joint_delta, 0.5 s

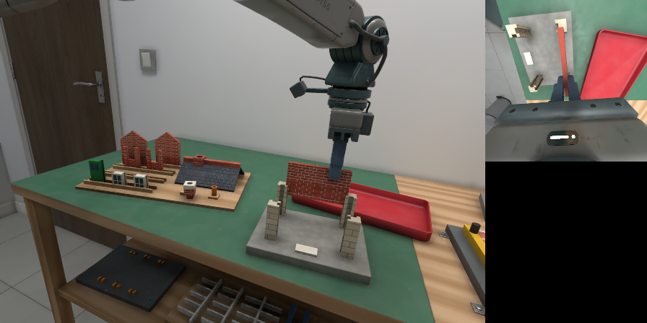R joints 0 61 3 45 -3 74 52, 759 12 131, 0 0 -100, 76 65 1, 8. Torso joints 531. Camera 361 -291 305, 50 80 -33, 85 -52 5

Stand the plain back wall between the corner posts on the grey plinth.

R500524498524501452500501
